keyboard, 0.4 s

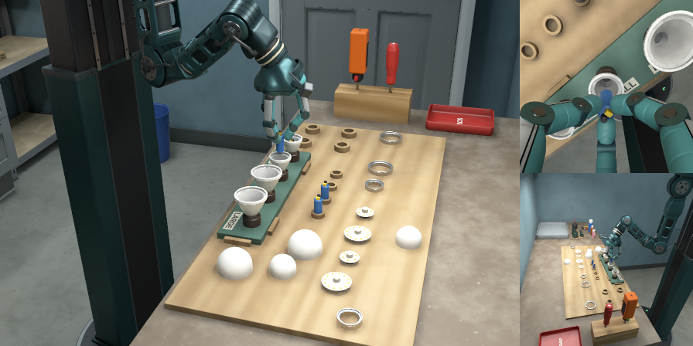R 26 514 1132, 0 100 0, -100 0 -2, 11, tips 0 -14 152, 12 7 152, -13 7 151. Base. Camera 642, -1 47 88, 100 3 0

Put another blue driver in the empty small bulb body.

> a1 f33 w2 x11 thumb 0 -2 1 index 3 2 2 middle -2 1 2
